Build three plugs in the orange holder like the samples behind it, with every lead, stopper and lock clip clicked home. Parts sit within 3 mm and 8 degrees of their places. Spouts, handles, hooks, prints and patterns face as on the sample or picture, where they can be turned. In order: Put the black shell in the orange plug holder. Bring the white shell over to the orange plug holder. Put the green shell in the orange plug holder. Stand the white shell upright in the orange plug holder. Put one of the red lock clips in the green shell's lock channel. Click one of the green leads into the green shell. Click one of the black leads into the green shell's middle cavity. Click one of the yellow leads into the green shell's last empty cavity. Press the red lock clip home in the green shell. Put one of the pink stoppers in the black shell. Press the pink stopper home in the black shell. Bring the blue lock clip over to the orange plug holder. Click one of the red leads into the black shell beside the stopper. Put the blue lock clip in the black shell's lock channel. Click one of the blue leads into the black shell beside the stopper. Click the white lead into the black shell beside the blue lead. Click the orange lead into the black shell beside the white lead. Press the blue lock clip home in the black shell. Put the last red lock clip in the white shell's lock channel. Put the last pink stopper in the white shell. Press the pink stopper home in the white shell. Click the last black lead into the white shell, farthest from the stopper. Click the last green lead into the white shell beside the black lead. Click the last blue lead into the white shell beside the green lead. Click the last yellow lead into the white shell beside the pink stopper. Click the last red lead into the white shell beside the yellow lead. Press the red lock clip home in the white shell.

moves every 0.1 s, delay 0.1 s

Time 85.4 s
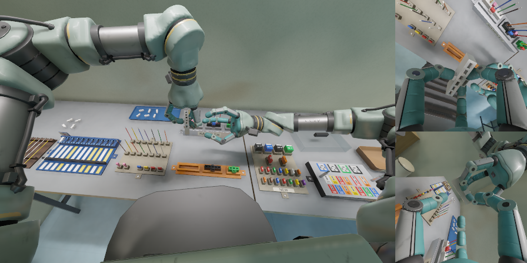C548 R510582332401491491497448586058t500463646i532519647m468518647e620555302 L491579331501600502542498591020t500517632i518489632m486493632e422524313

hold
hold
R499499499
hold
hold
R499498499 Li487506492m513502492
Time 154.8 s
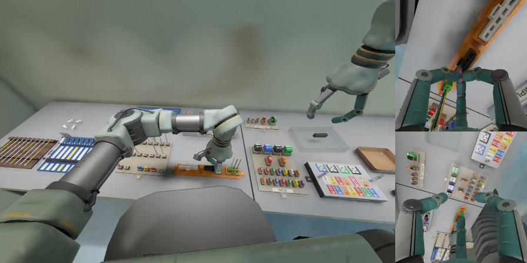C548 R596570333500600500472500404058t500463646i532519647m468518647e633527275 L518627319498600496415500552005t500510632i509494632m490495632e449573319

L499511499
L499508499
hold
hold
hold
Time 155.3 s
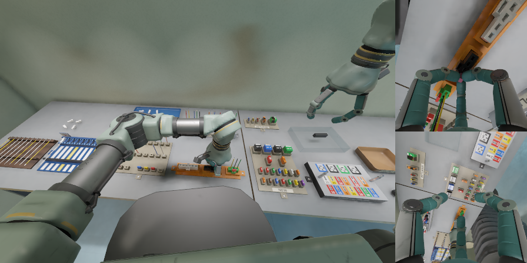C548 R596570333500600500472500404058t500463646i532519647m468518647e633527275 L518632319498600496415500552005t500510632i509494632m490495632e449576318

Lt500490493i486509488m515509488
Lt500496498i495503497m506503497
Lt500501500i501500500m499500500
Lt500502500i502499500m498499500
Lt500504500i503498500m497498500
Lt500504499i503498499m497498499
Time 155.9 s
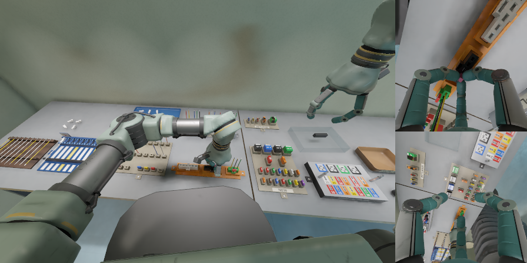C548 R596570333500600500472500404058t500463646i532519647m468518647e633527275 L518632319498600496415500552009t500512632i511494633m489494632e449576318

Lt500505500i504498500m496497500
Lm497498500
L499497499t500504501i504498501m497498501
L499493499m497498501
L499489500
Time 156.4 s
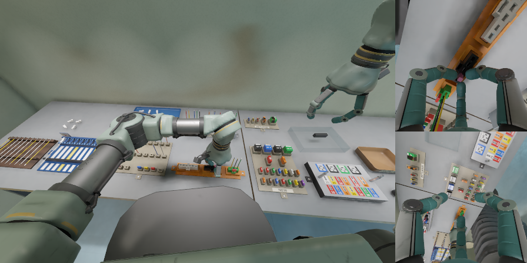C548 R596570333500600500472500404058t500463646i532519647m468518647e633527275 L518632319498600496415500552020t500518632i515491633m484491632e449576318

L500489505502502499500t500501500m499499500
L500491510503504498500
L500495512503505498500
L500498510502504498500
L500502505
